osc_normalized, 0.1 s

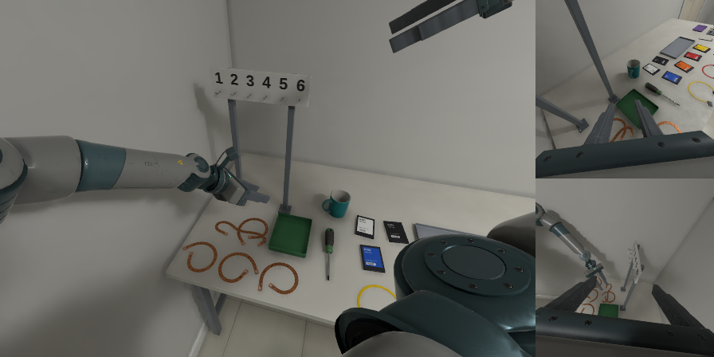R 378 -603 687, 73 39 -55, 51 -86 6, 128. L 551 -384 256, -3 -73 -68, -100 4 0, 46. Camera 119 -59 775, 59 -49 -65, -64 -77 0

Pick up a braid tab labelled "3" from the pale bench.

[0.002, 0.004, -0.067, 0.000, 0.000, 0.000, -1.00, 0.001, 0.003, -0.067, 0.000, 0.000, 0.000, 0.28]
